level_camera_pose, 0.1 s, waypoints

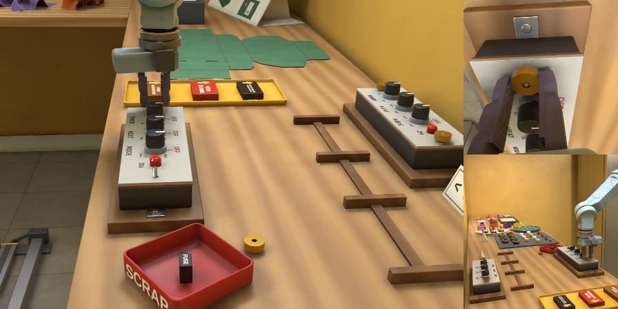R -111 318 909, 0 100 0, 96 0 29, 24. Camera 398, 1 42 91, 100 -3 0
R472579477500600500596500529024

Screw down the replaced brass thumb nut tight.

R472579475500600501591500458015
